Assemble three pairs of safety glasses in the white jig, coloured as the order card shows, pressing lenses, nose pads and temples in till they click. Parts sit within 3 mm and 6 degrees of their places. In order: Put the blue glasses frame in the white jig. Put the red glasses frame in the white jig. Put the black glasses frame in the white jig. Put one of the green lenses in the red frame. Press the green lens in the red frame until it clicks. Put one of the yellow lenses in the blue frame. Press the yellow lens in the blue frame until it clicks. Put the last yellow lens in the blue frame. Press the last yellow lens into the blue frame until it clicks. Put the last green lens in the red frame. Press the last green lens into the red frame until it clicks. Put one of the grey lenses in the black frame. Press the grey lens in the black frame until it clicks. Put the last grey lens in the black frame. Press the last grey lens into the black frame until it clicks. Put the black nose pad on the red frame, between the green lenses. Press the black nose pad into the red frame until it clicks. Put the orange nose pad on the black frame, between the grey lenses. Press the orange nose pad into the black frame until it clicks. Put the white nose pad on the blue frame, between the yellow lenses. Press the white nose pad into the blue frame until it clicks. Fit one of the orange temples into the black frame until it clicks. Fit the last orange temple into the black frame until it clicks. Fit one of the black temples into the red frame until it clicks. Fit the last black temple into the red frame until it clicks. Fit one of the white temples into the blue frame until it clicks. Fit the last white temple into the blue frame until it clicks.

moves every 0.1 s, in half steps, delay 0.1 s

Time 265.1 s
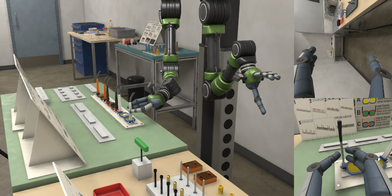C518 R482628585408527471470499595011t500485645i512514646m488514646e533612704 L609596528523531408492595530126t500575645i512426647m488426647e582621635

R533488513t500499500
R546486517t500491500i500509500m500509500
R554482519t500486500i500514500m500513500
R554482519m500512500
R546484517500500500500
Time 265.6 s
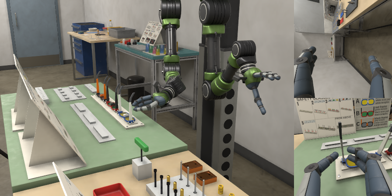C518 R490626587408527471469499595031t500475645i512523646m488523647e536613707 L609596528523531408492595530126t500575645i512426647m488426647e582621635

R533490513
hold
R508496504
hold
hold
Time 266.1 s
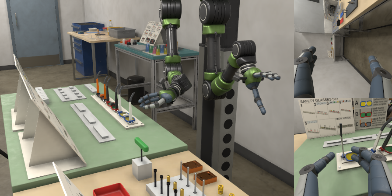C518 R495624589408527471469499595040t500471645i512528646m488528647e537614708 L609596528523531408492595530126t500575645i512426647m488426647e582621635

hold
hold
hold
hold
hold
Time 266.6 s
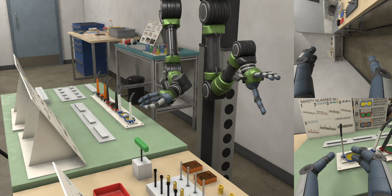C518 R495624589408527471469499595040t500471645i512528646m488528647e537614708 L609596528523531408492595530126t500575645i512426647m488426647e582621635

hold
hold
hold
hold
hold
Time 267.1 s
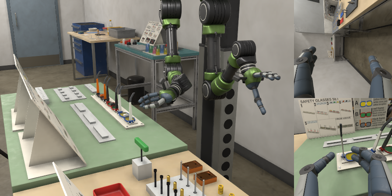C518 R495624589408527471469499595040t500471645i512528646m488528647e537614708 L609596528523531408492595530126t500575645i512426647m488426647e582621635

done
